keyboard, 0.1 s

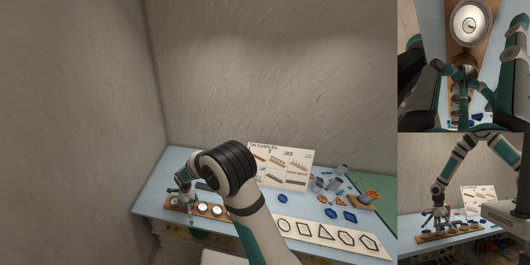R -60 813 396, 7 100 0, 86 -6 51, 13, tips 0 -15 132, 109 -36 132, 9 12 133, -9 12 133, -113 -36 129. Base. Camera 1709, 0 59 81, 100 0 0

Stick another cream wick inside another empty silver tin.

> d6 r11 w4 q1 z3
